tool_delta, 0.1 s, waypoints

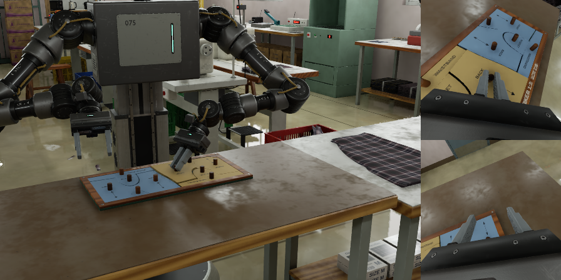R -321 422 1233, 21 65 -73, -96 0 -28, 70. L -112 530 1409, -50 67 -55, -75 0 67, 12. Camera 563, 0 30 95, 100 1 0

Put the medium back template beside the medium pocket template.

R500500500500500500501 L499500502500500500488
